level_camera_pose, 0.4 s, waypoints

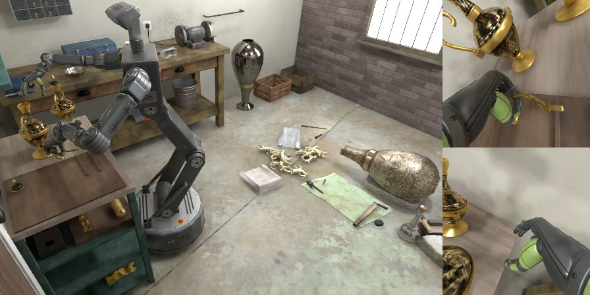R -1078 767 1616, 6 94 -33, -77 -17 -62, 65, tips 15 7 124, 24 86 125, 6 87 125, -10 40 67, -21 39 60. L -832 930 1243, -7 100 -5, 95 5 -31, 0, tips 18 -35 106, 19 -53 107, 6 -45 63, -10 -42 56, -22 -42 51. Base. Camera 1785, 0 58 82, 100 0 0
R230692654506594467423483438065t500500500i500500500m500500500r500500500l500500500 L292732561493600495595505469000t500500500i500500500m500500500r500500500l500500500 B500500500

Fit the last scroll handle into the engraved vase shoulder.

R231692654506594467423483438065 L290720572470593480588519457000t503478486i505521483
